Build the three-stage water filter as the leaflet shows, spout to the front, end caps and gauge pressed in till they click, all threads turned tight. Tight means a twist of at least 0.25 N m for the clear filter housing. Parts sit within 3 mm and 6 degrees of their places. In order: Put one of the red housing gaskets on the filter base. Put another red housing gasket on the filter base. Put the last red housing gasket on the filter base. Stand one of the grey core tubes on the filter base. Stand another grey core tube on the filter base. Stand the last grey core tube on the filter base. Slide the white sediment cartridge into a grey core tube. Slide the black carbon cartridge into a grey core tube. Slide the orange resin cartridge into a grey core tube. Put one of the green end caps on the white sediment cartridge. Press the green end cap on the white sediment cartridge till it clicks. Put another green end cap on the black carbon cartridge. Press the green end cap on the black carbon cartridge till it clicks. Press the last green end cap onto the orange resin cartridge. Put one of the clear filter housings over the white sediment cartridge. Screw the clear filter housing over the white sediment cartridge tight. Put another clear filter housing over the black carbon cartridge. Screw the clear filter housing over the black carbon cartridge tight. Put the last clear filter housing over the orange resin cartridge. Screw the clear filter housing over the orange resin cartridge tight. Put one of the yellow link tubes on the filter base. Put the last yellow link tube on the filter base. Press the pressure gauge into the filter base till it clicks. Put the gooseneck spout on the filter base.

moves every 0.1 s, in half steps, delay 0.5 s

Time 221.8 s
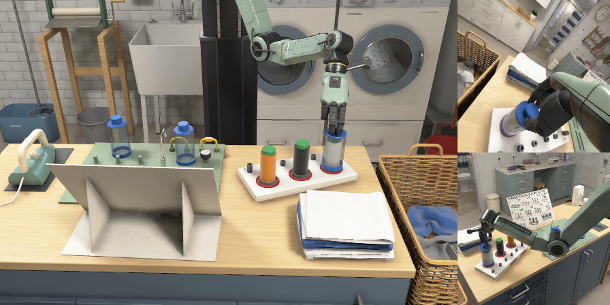C531 R580671572501600500466500406030t518530648i531579650m508579649r486552567e533636667

R501500498502554501500
R501500498503548499500t505513498
R501500498503544499500
R501500498503528499500
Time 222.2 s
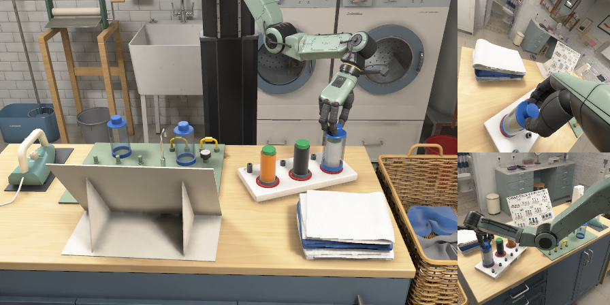C531 R580672572500600499421500439030t518530648i531579650m508579649r486552567e545625658

hold
hold
Rt504510498i499494498m500496499
R501500498502498501500t502504499i500498499m500499499
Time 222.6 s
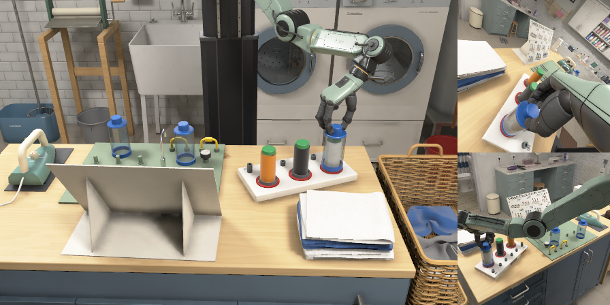C531 R580672572500600499403500478030t517530648i531579650m508579649r486552567e553611648

R501500498502496501500t500499500i500501500m500501500
R501500498503494499500
Rt500499500i500501500m500501500
R500502500502494501500i500501500m500501500
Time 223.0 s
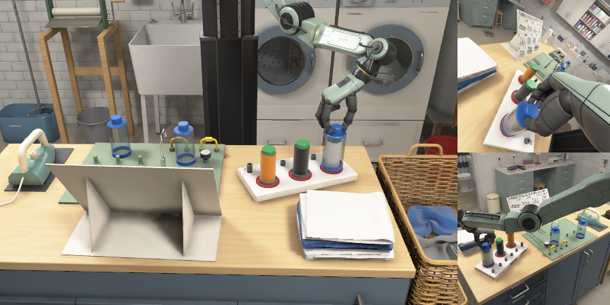C531 R580672572500600499401500490030t518530648i531579650m508579649r486552567e555605645

R500502500500476500500t500498500i500503500m500503500
R500500500500460500500t501495500i500506500m500505500r500499503
R499500504500452500500t501497500m500505500r500499506
R499500502500444500500t501499500m500503500r500499506
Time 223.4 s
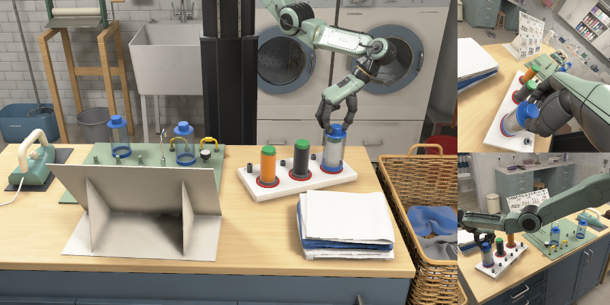C531 R580671571500600500401500487033t517528648i531581650m508581650r486552567e555606645

R499502502500436500500t501501500r501499506
R499502502500432500500r501498505
R499502502500430500500r500498505
R500502500498426499500r500499503
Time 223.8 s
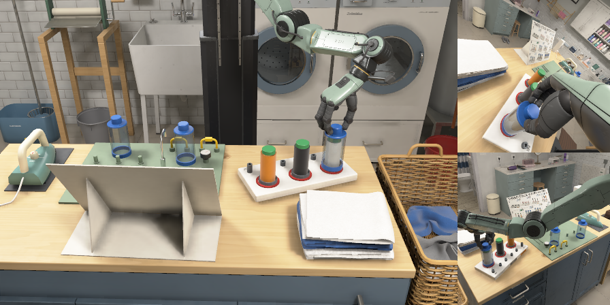C531 R580671571500600500406500467041t518525648i531585650m508585650r486551569e552613649

R497500501498422499500
R497500501500424500500
R498500499501428498500
R500502500501430498500
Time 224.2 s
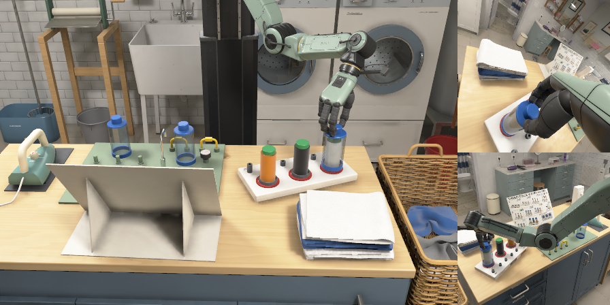C531 R580672571500600501433500426042t519525648i531587650m508587650r487549577e543627659

R500502500501432498500
R500502500501432498500
R500502500501432498500
R498500499501432498500
